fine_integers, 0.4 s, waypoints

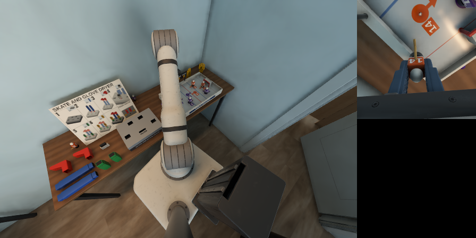R 527 -418 894, -1 1 -100, -67 74 1, 23. Base. Head -49 58. Camera -31 98 1584, 35 -40 -85, -76 -65 0
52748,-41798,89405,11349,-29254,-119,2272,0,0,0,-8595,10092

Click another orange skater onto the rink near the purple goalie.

50495,-43135,89278,3123,-31222,-5,45,-5,0,1,-8593,10092
